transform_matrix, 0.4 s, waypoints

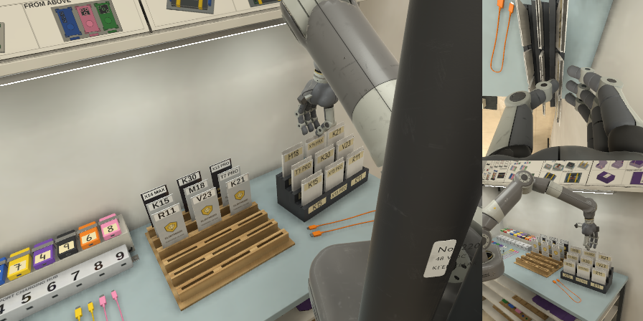R 725 20 253, 12 9 -99, 82 55 15, 12, tips 0 -19 176, 30 17 178, 0 17 178, -30 17 178. Camera -204 263 735, 85 2 -53, -5 -99 -11
matrix: -0.553 0.824 0.122 0.725 0.833 0.546 0.090 0.020 0.008 0.151 -0.988 0.253; gripper: 0.012; thumb: 0.000 -0.019 0.176; index: 0.030 0.017 0.178; middle: 0.000 0.017 0.178; ring: -0.030 0.017 0.178

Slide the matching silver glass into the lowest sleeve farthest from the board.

matrix: -0.534 0.832 0.150 0.635 0.845 0.523 0.106 0.154 0.009 0.184 -0.983 0.263; thumb: 0.000 -0.018 0.175; index: 0.030 0.016 0.178; middle: 0.000 0.016 0.178; ring: -0.030 0.016 0.178
